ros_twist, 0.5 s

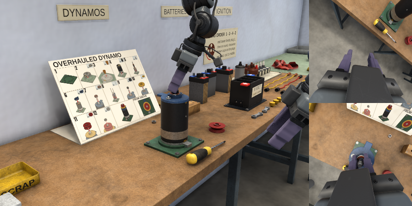R 513 -132 196, 42 -4 -91, -11 -99 0, 22. L 293 148 153, 45 -24 -86, -27 -95 13, 50. Base. Camera 562 771 427, 1 -95 -30, -100 -1 -1

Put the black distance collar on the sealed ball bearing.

right_twist: {linear: {x: 0.000, y: 0.000, z: -0.001}, angular: {x: 0.00, y: 0.01, z: 0.00}}
right_gripper: {position: 0.037}
left_twist: {linear: {x: 0.000, y: 0.000, z: 0.000}, angular: {x: 0.00, y: 0.00, z: 0.00}}
left_gripper: {position: 0.050}
cmd_vel: {linear: {x: 0.000, y: 0.000}, angular: {z: 0.000}}
